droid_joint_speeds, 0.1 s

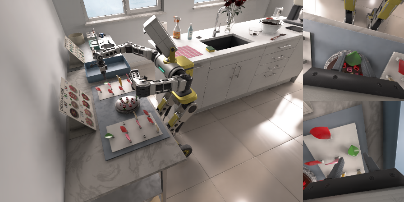R joints 101 58 -102 71 -83 89 -166, 508 -417 110, 0 0 -100, -2 -100 0, 59. L joints 100 6 -100 109 99 -78 -80, 298 -48 80, -5 0 -100, 2 100 0, 44. Torso joints 321. Base. Camera 569 965 895, -27 -71 -65, -92 39 -5

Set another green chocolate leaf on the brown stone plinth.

[-0.03, 0.02, -0.01, 0.06, -0.05, -0.07, 0.04, 0.46, -0.01, 0.00, -0.01, 0.02, -0.02, 0.01, 0.01, 0.63, -0.001, 0.000, 0.000, 0.00]
